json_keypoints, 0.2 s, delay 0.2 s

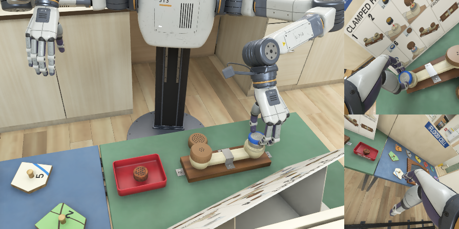R 486 -332 224, 0 0 -100, 100 0 0, 96, tips 15 -12 123, 21 106 124, 4 106 125, -13 107 122, -28 104 102. L 621 236 101, -3 -2 -100, -92 -40 4, 33, tips 16 -22 124, 24 -70 125, 6 -70 125, -11 -43 56, -22 -42 51. Camera 1240 -24 701, -75 2 -66, -1 100 5
{"right": {"points": [485.7, -332.3, 343.8, 427.7, -332.3, 223.8, 543.7, -332.2, 223.9], "thumb": [15.0, -12.0, 123.1], "index": [21.1, 105.6, 124.2], "middle": [4.0, 106.3, 125.3], "ring": [-12.5, 106.7, 121.6], "little": [-28.1, 104.4, 102.2]}, "left": {"points": [624.5, 238.2, 221.0, 596.5, 225.2, 102.1, 645.1, 246.2, 100.1], "thumb": [15.9, -21.9, 124.2], "index": [23.8, -69.8, 125.1], "middle": [6.3, -70.0, 124.9], "ring": [-10.6, -42.6, 55.7], "little": [-22.2, -42.1, 50.7]}}

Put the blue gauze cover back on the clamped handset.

{"right": {"points": [486.0, -332.1, 343.7, 428.0, -332.2, 223.7, 544.0, -332.2, 223.7]}, "left": {"points": [639.6, 247.7, 213.9, 606.1, 229.2, 98.6, 640.6, 244.0, 92.5], "thumb": [17.8, -36.0, 121.1], "index": [22.8, -64.5, 123.9], "middle": [6.2, -64.9, 123.6], "ring": [-10.3, -42.4, 55.8], "little": [-21.4, -41.3, 50.5]}}
